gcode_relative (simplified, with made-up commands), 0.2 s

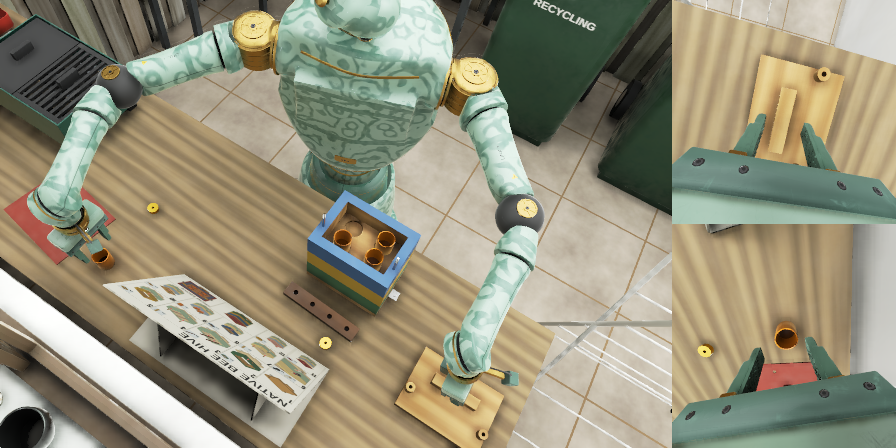R 570 -501 96, -1 0 -100, 95 -32 -1, 58. L 678 368 81, 9 24 -97, 94 -33 0, 50. Base. Camera 940 78 1175, -47 -5 -88, -22 97 7

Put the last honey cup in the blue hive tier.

T1 G91 G1 X-0.1 Y-5.1 Z-6.7 A0.2 B-0.1 C-0.9 S58.1
